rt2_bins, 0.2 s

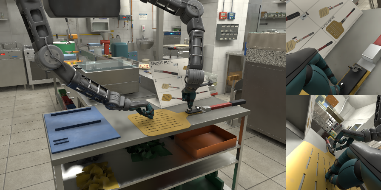R 183 246 12, 25 48 -84, 18 83 52, 0, tips 15 50 122, 25 52 126, 6 54 127, -10 42 59. L 250 471 49, -1 1 -100, 90 -44 -1, 0, tips 16 -38 122, 16 -56 123, 6 -44 67, -10 -40 59. Base. Camera 1094 -365 484, -81 51 -30, 53 85 -1

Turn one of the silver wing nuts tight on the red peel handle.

0 128 128 128 128 128 128 255 128 128 128 128 128 128 128 128 128 128 128 128 128 128 132 129 128 219 232 127 135 129 127 122 130 128 128 135 128 129 133 128 128 128
